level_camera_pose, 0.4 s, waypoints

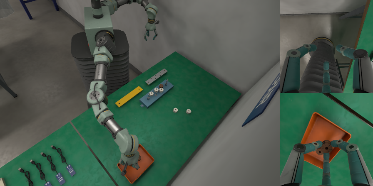R -8 917 186, 5 99 -12, -68 12 72, 27, tips 0 -21 145, 19 11 145, -18 11 145. L 125 838 1234, 0 100 0, 95 0 -31, 61, tips 0 38 146, 33 -19 146, -33 -19 147. Base. Camera 1787, 4 81 59, 100 -4 0
R498729296505599488432512572027t500500500i500500500m500500500 L531709559500600500595500469061t500500500i500500500m500500500 B500500500

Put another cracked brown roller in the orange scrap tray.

R498731296504599487432512572012t500510496i485492493m514492493 Lt500501500i501500500m500499500
